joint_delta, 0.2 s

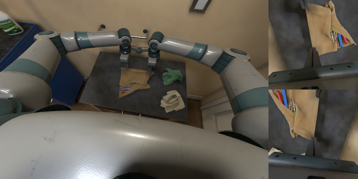R joints 68 20 -86 95 69 -88 -14, 574 -37 842, 0 0 -100, 100 -2 0, 2. L joints 68 32 -87 101 70 -85 -22, 574 134 842, 0 -1 -100, -100 2 0, 2. Torso joints 768. Base. Camera 116 10 1469, 41 6 -91, 15 -99 0

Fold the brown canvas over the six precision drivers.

R490485485435487537460501 L484481493436482529462501 T502 B500500500
